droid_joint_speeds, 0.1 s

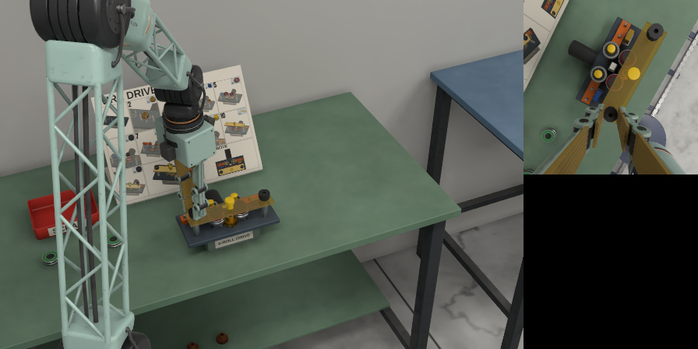R joints 35 12 128 0 40 35, 451 -296 153, 0 0 -100, -94 -35 0, 26. Torso joints 9. Base. Camera -893 1 1298, 75 -26 -61, -36 -93 -4

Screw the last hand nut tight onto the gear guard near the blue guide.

[0.01, 0.00, 0.00, 0.01, 0.00, 1.36, 1.00, 0.000, 0.000, 0.000, 0.00]
